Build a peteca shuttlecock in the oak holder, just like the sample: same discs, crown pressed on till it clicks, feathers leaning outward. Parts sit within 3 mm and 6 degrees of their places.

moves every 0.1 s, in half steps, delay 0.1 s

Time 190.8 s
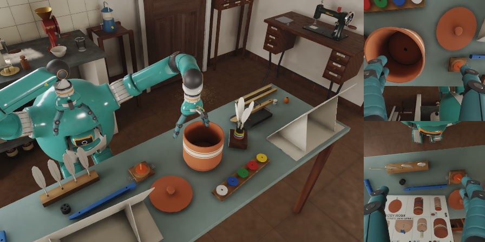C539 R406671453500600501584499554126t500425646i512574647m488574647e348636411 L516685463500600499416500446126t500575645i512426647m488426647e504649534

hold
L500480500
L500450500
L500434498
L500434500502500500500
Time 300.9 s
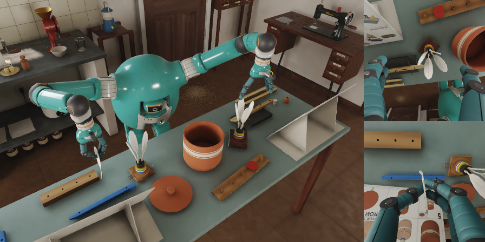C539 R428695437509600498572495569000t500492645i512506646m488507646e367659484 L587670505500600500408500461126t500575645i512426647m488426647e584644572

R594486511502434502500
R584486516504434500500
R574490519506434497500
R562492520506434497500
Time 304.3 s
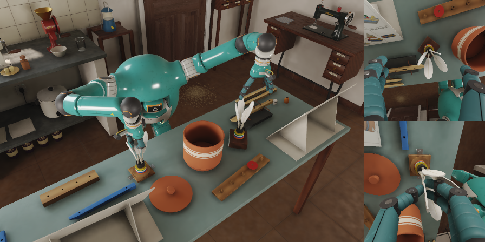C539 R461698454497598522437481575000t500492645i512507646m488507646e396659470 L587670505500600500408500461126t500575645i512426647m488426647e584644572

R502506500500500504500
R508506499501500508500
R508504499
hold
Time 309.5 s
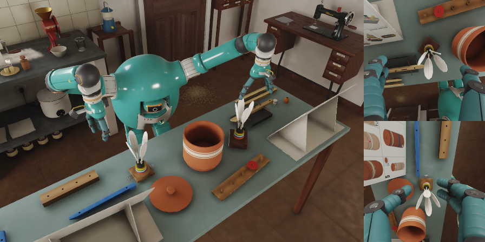C539 R434666436500600500437500578045t500468645i512530646m488530646e388642482 L587670505500600500408500461126t500575645i512426647m488426647e584644572

done
